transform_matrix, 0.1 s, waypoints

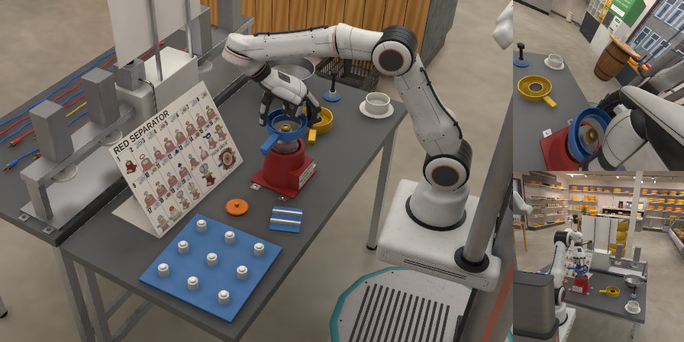R 539 -57 983, 0 -3 -100, -91 -41 1, 118, tips 21 -5 177, 34 134 178, 9 134 178, -14 60 80, -31 59 73. Base. Camera 53 1395 2086, 28 -71 -65, -93 -37 0
matrix: 0.406 -0.914 0.001 0.539 -0.914 -0.406 -0.027 -0.057 0.025 0.010 -1.000 0.983; gripper: 0.118; thumb: 0.021 -0.005 0.177; index: 0.034 0.134 0.178; middle: 0.009 0.134 0.178; ring: -0.014 0.060 0.080; little: -0.031 0.059 0.073
base: 0.000 0.000 0.000

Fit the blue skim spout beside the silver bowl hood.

matrix: 0.405 -0.914 -0.006 0.538 -0.914 -0.405 -0.017 -0.056 0.013 0.012 -1.000 0.978; gripper: 0.104; thumb: 0.021 0.011 0.179; index: 0.033 0.125 0.179; middle: 0.009 0.127 0.178; ring: -0.015 0.060 0.079; little: -0.030 0.058 0.073
base: 0.000 -0.001 0.000
